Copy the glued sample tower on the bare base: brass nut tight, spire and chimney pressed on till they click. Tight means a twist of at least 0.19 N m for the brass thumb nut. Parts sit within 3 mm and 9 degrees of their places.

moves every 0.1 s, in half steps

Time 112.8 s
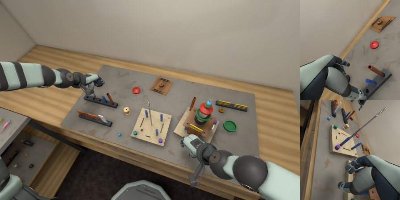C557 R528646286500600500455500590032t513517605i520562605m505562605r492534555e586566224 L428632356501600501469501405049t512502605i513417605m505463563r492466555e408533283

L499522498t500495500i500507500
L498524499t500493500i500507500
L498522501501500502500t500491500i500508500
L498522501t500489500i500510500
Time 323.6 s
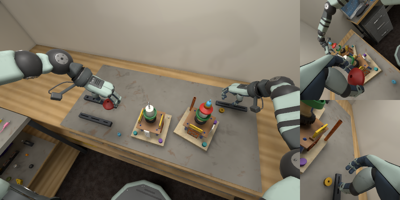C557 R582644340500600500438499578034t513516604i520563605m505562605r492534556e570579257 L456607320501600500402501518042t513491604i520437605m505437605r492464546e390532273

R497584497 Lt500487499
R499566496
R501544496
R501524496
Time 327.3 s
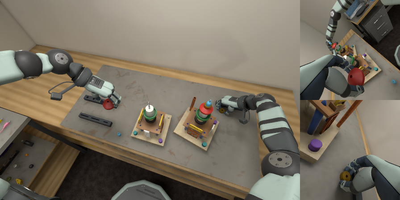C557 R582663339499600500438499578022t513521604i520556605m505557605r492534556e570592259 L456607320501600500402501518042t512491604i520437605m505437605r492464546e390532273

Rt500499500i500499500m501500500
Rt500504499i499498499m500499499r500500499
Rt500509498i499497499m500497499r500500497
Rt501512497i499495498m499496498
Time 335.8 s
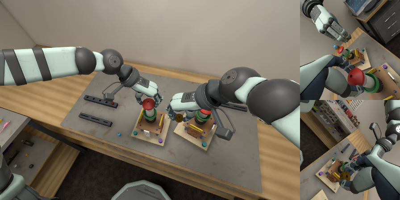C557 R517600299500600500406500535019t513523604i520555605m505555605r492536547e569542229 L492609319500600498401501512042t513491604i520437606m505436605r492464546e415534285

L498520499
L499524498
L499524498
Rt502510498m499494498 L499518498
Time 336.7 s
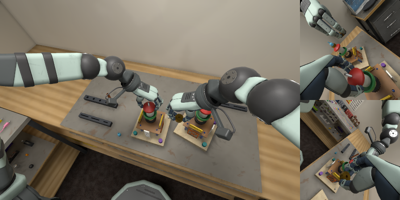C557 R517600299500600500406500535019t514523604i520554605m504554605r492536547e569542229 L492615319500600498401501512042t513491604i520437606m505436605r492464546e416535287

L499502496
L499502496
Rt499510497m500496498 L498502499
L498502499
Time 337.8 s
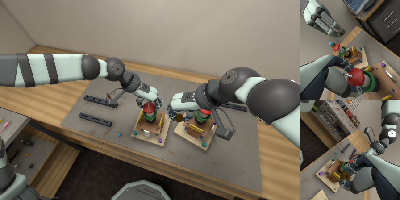C557 R517600300500600500406500535019t513523604i520554605m504555605r492536547e569542229 L492616319500600498401501512045t513493604i520435606m505435605r492464546e417536287

Lt500501500i500499500m500499500
Lt500503500i500497500m500497500
Lt500507500i500492500m500492500r500501502
Li500490500m500490500r500502505
Lt500503500r500502506
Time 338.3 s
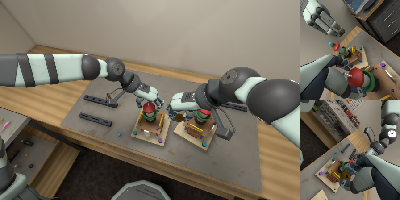C557 R517600300500600500406500535019t513523604i520554605m504555605r492536547e569542229 L492616319500600498401501512060t512499604i520427606m505426605r492465550e417536287

Lt500499500r500502505
Lm500499500r500501504
Lr500500503
hold
hold
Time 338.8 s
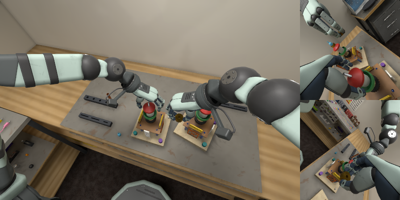C557 R517600300500600500406500535019t513523604i520554605m504555605r492536547e569542229 L492616319500600498401501512060t512497604i520425606m505424605r492466555e417536287

L498490499
L498478499
L499466498
L501460498
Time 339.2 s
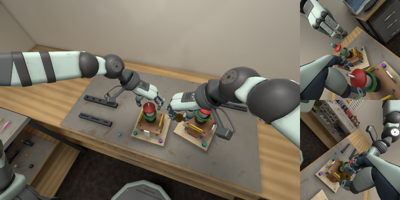C557 R517600300500600500406500535019t513523604i520554605m504555605r492536547e569542229 L492612319500600498401501512060t512497604i520425606m505424605r492466555e416534286

L501458498
L502458499
L500466500
L498476499
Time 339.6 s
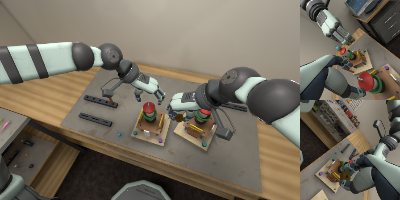C557 R517600299500600500406500535019t513523604i520554605m504555605r492536547e569542229 L493604320500600498401501512060t512497604i520425606m505424605r492466555e415532283

L497486497
hold
hold
hold
L485500498
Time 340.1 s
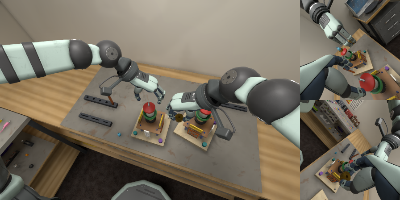C557 R517600300500600500406500535019t513523604i520554605m504555605r492536547e569542229 L493603319500600498401501512060t512497604i520425606m505424605r492466555e414532283

R498498499502498499500 L468500497
R491498505502490499500 L452498493
R482498511500482500500 L443500491
R474498520501472502500 L438502493
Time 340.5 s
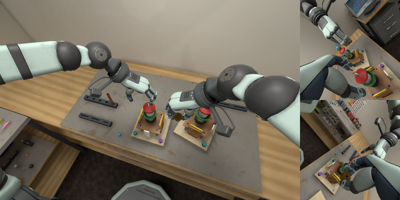C557 R515600301500600500404500529019t513523604i520554605m504555605r492536547e568542231 L484603319501600498401501512060t512497604i520425606m505424605r492466555e408531280

R470500525501468502500 L437506497t500499500e455504488
R468500528501464502500 L439512497e456506490
R468500528501464502500 L440518494t500498500i500501500m500502500
R468500528501464502500 L443526495t500496500i499500500
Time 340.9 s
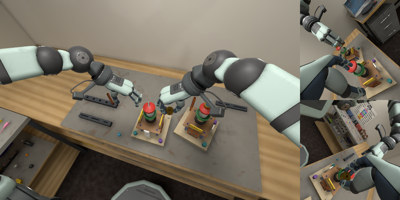C557 R509600307498600500400498504019t513523604i520554605m504555605r492536547e561543242 L471605318501600498401501512059t513497604i520425606m505425605r492466555e399532277

R466498528500464500500 L448532494502498499500t500492500i500503500m500504500r500500499
R467498530500464500500 L451534495t500498500i500502500m500502500r500500501
R466496528501464502500 L451530495t500497500i500501500m500502500r500501500
R470498525501466502500 L453530495t500501500i500502500r500500501
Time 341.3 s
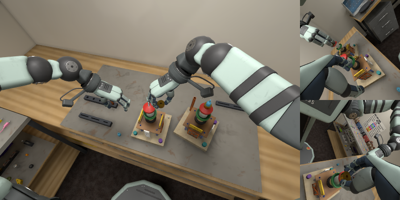C557 R502600314498600500403498478019t513523604i520554605m504555605r492536547e550545253 L461612318501600499401501511052t513492604i520427606m505428605r492466555e392533275

R472502520500468500500 L457530494502500501500i500501500m500502500
R475506513500474500500 L465526493t500499500i500499500m500501500
R476506509500478500500 L476518494t500500501i500502500
R479508506500480500500 L488510495t500500501
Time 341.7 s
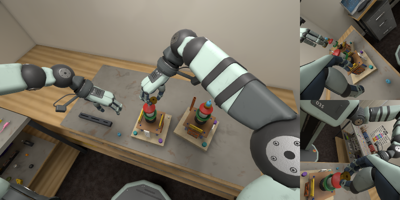C557 R496601318498600499409497459019t513523604i520554605m504555605r492536547e541548261 L453618317501600500401501511051t513491604i520427606m505429605r492466556e389534274

R481508505502480501500 Lt500501500
R485508504501484502500
R488504503500488500500 L501498498
hold
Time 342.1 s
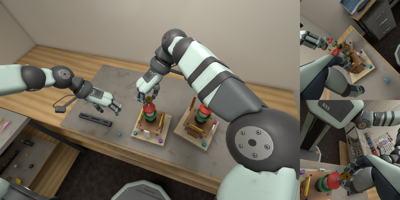C557 R493603319497600498415497448019t513523604i520554605m504555605r492536547e536551265 L452618317501600500401501511050t513492605i520429606m505429605r492466556e388534274

R499498496
Rt499510498m501496499
hold
hold
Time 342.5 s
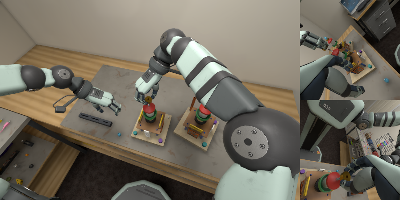C557 R492603319498600499415497447019t512523604i520554605m505555605r492536547e535551265 L452618317501600500401501511051t513492605i520429606m505429605r492466556e388534274

hold
hold
hold
Rt502510497m500495498 L503498497
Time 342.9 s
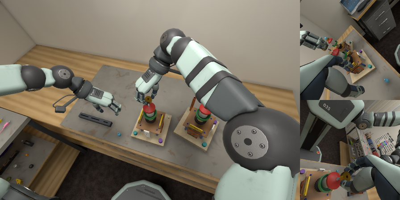C557 R492603319498600499415497447019t511523604i520554605m505556605r492536547e535551265 L452618317501600500401501511051t513492605i520429606m505429605r492466556e388534274

R503498495
L503498497
hold
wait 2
R501502496
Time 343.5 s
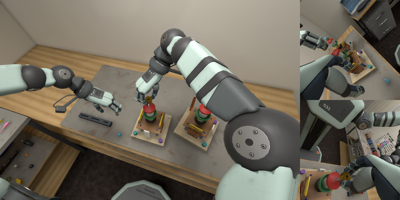C557 R492603319498600499415497447019t512523604i520554605m505555605r492536547e536551265 L453618317501600500401501511051t513492605i520429606m505429605r492466556e389534275

R501506496
R501508496
R501508496t502510498i499494498
hold
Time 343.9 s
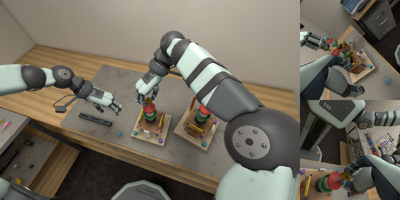C557 R492604319498600499415497447019t512523604i520554605m505555605r492536547e536551265 L453618317501600500401501511051t513492605i520429606m505429605r492466556e389534275

hold
hold
R501500498t502507498i500496499m500497499
R501502498
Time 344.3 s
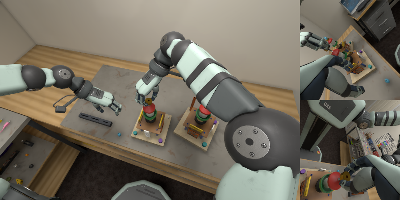C557 R492605319498600499415497447019t513522604i520554605m505555605r492536547e536551265 L453618317501600500401501511051t513492605i520429606m505429605r492466556e389534274

R501504498
hold
R503502495
hold
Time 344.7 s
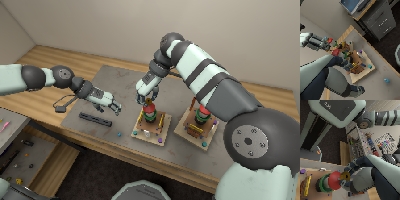C557 R492605319498600499415497447019t513522604i521554605m505555605r492536547e536551265 L453618317501600500401501511051t513492605i520429606m505429605r492466556e389534274

R503500497
hold
R501502496
hold
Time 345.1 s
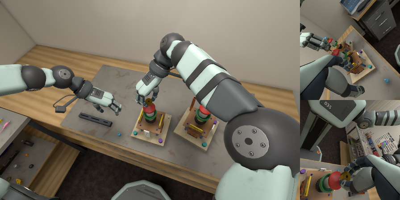C557 R492606319498600499415497447020t513522604i521554605m505555605r492536547e536551265 L453618317501600500401501511051t513492605i520429606m505429605r492466556e389534275

hold
R503498497
hold
hold
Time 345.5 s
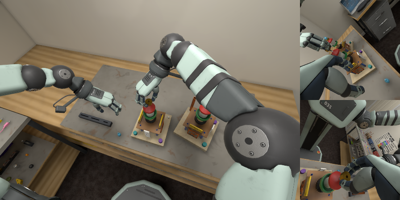C557 R492606319498600499415497447020t513522604i521554605m505555605r492536547e536551265 L453618317501600500401501511051t513492605i520429606m505429605r492466556e389534275

R503500497t501508499m500496499
hold
R501502498
Rt501510497i498495498m500495498
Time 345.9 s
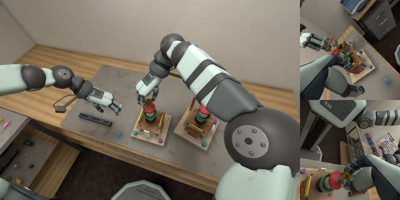C557 R492606319498600499415497447019t513523605i521554605m505555605r492536547e536551265 L453618317501600500401501511051t513492605i520429606m505429605r492466556e389534275

R501502498i498494498
hold
hold
hold
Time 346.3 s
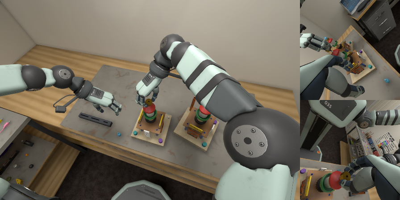C557 R492606319498600499415497447019t513523604i520554605m505555605r492536547e536552265 L453618317501600500401501511051t513492605i520429606m505429605r492466556e389534275

R501500496
R501502496
R501502496
R501502496
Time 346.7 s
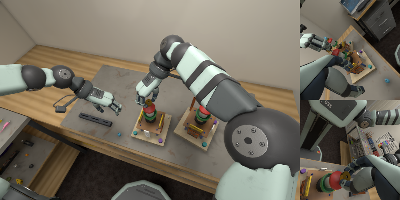C557 R492607319498600499415497447019t513523604i520554605m505555605r492536547e536552265 L453618317501600500401501511051t513492605i520429606m505429605r492466556e389534275

R501502498
R501502498
hold
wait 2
R501500498
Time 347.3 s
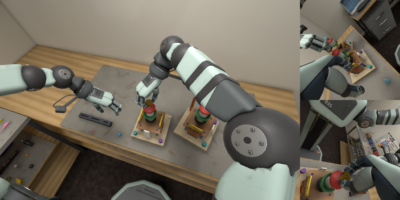C557 R492607319498600499415497447019t513523604i520554605m505555605r492536547e536552265 L453618317501600500401501511051t513492605i520429606m505429605r492466556e389534274

R501502498
R501504496
R501504496
hold
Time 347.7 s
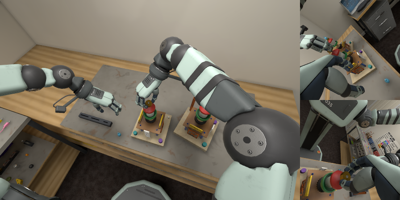C557 R492608319498600499415497447019t513523604i520554605m505555605r492536547e536552265 L453618317501600500401501511051t513492605i520429606m505429605r492466556e389534274

R501502498
hold
hold
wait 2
R501500496
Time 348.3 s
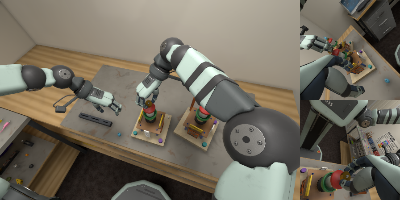C557 R492609319498600499415497447019t513523604i520554605m505555605r492536547e536552266 L453618317501600500401501511051t513492605i520429606m505429605r492466556e389534274

R501502496
R501502496
R501502496
R501502496
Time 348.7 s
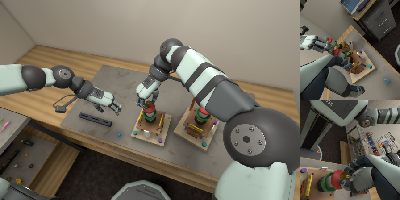C557 R492610319498600499415497447019t513523604i520554605m505555605r492536547e536552265 L453618317501600500401501511051t513492605i520429606m505429605r492466556e389534274

hold
hold
R501500496499510498500
R501500496499520498500
R501500496500530500500i500495499
